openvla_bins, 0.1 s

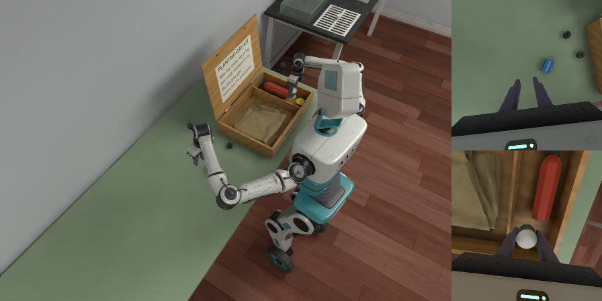R 408 -354 2113, 0 58 81, 54 -68 49, 47. L -130 47 1659, -11 50 86, 68 -60 43, 34. Base. Camera 1621, 0 -58 -81

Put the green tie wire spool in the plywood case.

128 131 132 128 128 128 81 128 128 128 128 128 128 68 128 128 128
